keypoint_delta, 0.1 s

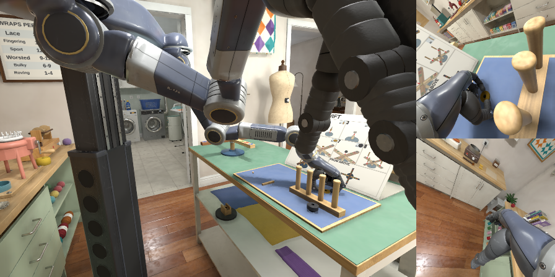R 91 43 108, 2 100 1, 15 0 -99, 96, tips 15 -12 123, 21 106 124, 4 106 125, -13 107 122, -28 104 102. L 414 368 660, 0 100 0, -96 0 28, 12, tips 18 -29 106, 18 -67 107, 7 -44 65, -10 -40 58, -21 -40 53. Base. Camera 375, -1 22 98, 100 4 0

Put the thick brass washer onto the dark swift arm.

R500500500 L494467509515501497493500504t501486494i503514493m500499498r500499499l500499499 B500500500
